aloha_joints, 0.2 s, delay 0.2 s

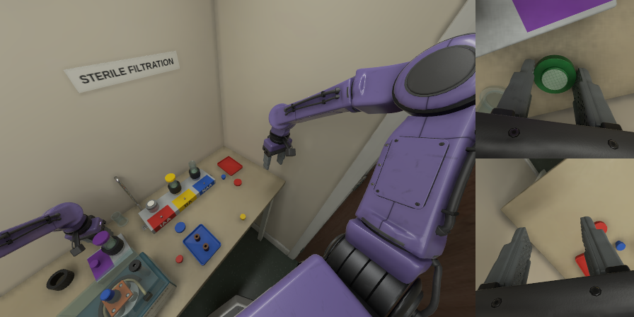R joints 163 29 -10 109 -14 -61 22, 451 -400 231, 0 0 -100, 8 100 0, 56. L joints 103 26 28 64 -32 -53 18, 614 315 14, 7 -1 -100, 19 98 0, 44. Torso joints 826. Base. Camera 122 -41 697, 63 -36 -69, -50 -87 0
[1.795, 0.461, 0.484, 1.126, -0.557, -0.921, 0.306, 0.47, 2.851, 0.503, -0.169, 1.896, -0.245, -1.071, 0.383, 0.59, 0.826, 0.000, 0.000, 0.000]

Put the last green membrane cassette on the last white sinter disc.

[1.866, 0.468, 0.472, 1.177, -0.549, -0.951, 0.334, 0.42, 2.852, 0.503, -0.170, 1.897, -0.246, -1.070, 0.383, 0.59, 0.826, 0.000, 0.000, 0.000]
